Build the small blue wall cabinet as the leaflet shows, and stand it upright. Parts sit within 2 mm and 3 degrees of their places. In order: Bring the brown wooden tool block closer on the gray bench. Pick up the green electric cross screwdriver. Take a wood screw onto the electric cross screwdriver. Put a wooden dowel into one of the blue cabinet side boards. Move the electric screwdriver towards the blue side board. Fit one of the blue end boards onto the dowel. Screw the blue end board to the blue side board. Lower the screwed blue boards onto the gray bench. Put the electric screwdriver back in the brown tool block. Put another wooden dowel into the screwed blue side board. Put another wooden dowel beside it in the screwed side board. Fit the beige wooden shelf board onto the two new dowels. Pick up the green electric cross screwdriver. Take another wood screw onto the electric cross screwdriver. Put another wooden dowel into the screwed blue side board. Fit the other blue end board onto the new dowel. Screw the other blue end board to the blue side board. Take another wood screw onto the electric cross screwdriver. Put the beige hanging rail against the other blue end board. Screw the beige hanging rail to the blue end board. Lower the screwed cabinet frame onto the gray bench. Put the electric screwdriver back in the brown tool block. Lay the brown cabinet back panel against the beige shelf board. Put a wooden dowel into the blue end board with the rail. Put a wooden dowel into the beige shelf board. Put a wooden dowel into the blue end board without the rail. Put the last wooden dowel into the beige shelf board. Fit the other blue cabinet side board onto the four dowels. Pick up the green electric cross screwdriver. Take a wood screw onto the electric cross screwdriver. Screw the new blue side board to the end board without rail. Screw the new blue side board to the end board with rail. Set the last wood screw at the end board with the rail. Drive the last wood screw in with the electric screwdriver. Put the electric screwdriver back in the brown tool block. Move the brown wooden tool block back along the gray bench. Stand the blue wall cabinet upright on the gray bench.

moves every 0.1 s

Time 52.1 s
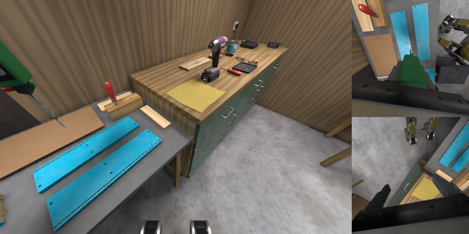C544 R551497307500600500400500500110e592471255 L415524308499600500542500409042e394477241 E500544

hold
hold
hold
hold
hold
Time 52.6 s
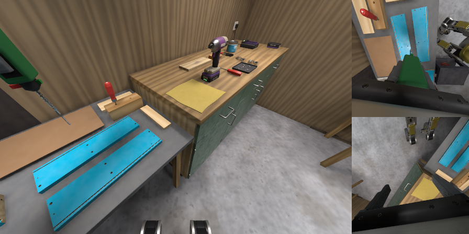C544 R551497307500600500400500500110e593471255 L418523310500600500542500409042e394477242 E500544

hold
L499499499
hold
hold
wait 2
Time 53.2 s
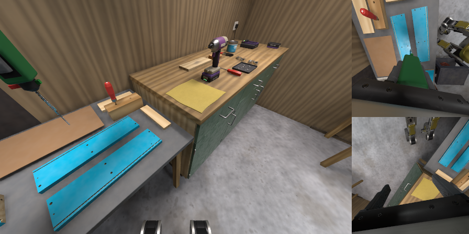C544 R551497307500600500400500500110e593471255 L418523309500600500542500409042e394478242 E500544

B500500503
B500500508
B501500515
B501500522
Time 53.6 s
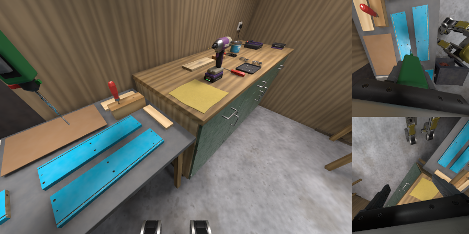C544 R551497307500600500400500500110e593471254 L418523309500600500542500409042e394478243 E500544

B501500528
B501500533
R499500500 L500498499500499500500 B501500539
B501500545
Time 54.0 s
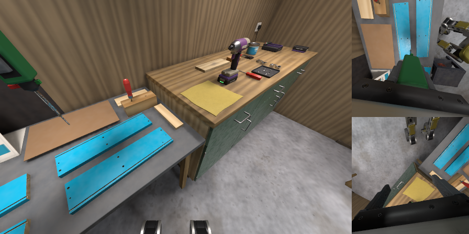C544 R551497307500600500400500500110e592471255 L418523309500600500543500410042e394478242 E500544

B501500550
B502500555
B502500560
L499499500 B502500564
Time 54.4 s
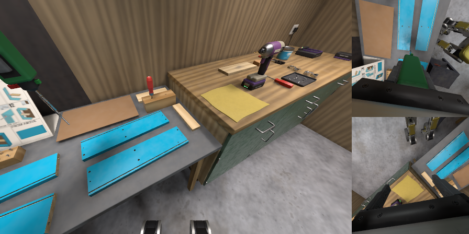C544 R551497307500600500400500500110e593471253 L417523309500600500543500410042e394477244 E500544

B502500568
B502500572
R500500500 B502500576
B502501579
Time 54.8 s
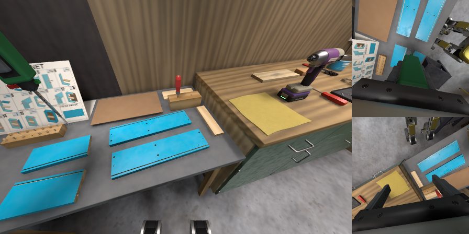C544 R551497307500600500400500500110e593471252 L417523309500600500543500410042e394478245 E500544

L500499499 B502501581
B502500583
B503500584
B503500585
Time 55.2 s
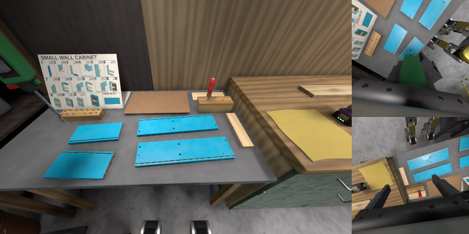C544 R551497307500600500400500500110e593471252 L417523309500600500543500410042e394478245 E500544

B503500586
B502500587
B502500587
B502500586
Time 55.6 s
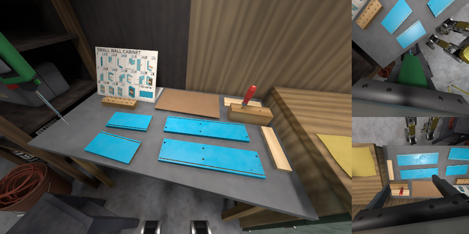C544 R551497307500600500400500500110e592471255 L417523309500600500543500410042e394478241 E500544

R500500500 B503500584
B503500582
B502500581
B502501578
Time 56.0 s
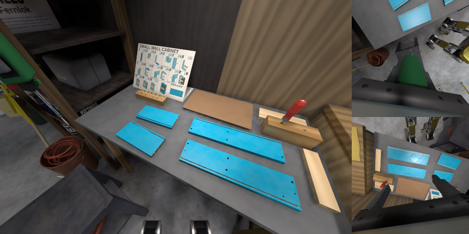C544 R551497307500600500400500500110e593471252 L417523309500600500543500410042e394478245 E500544

B502501575
B502500572
B502500569
L501499500 B502500564
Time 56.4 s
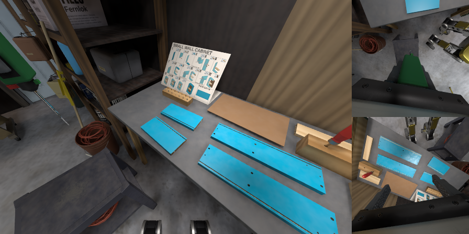C544 R551497307500600500400500500110e593471253 L417523309500600500543500410042e394478244 E500544

B502500559
B502500555
R501500499 B501500550
B501500544
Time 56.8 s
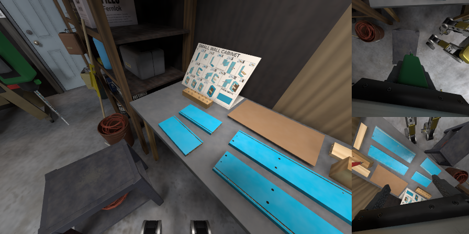C544 R551497307500600500400500500110e593471254 L417523309500600500543500410042e394478243 E500544

B501500539
R501500500 L501499500 B501500533
B501500527
L501499500 B501500521
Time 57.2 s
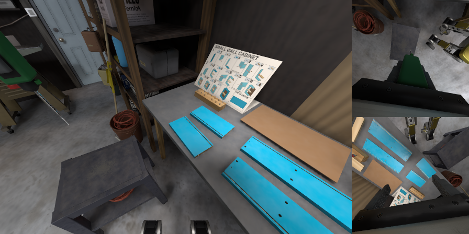C544 R551497307500600500400500500110e592471255 L417523309500600500543500410042e394478242 E500544

B500500515
R501500499 L501499501 B500500508
R501500499 L501498500
hold
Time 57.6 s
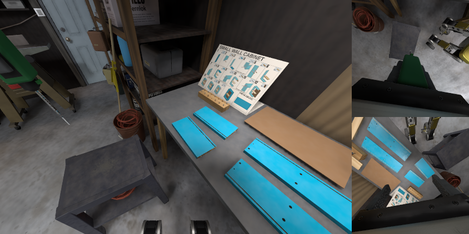C544 R551497307500600500400500500110e593471255 L418523310500600500543500410042e394477242 E500544

hold
hold
R500500500500500500460
R500500500500500500460
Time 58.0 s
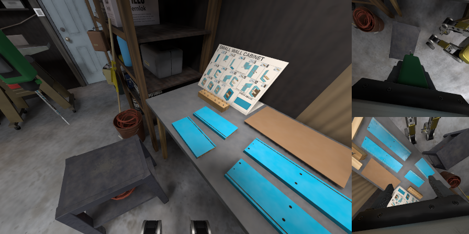C544 R551497307500600500400500500077e593471255 L418523310500600500543500410042e394477242 E500544

R500500500500500500460
R500500499500500500460
R500500499500500500467
hold
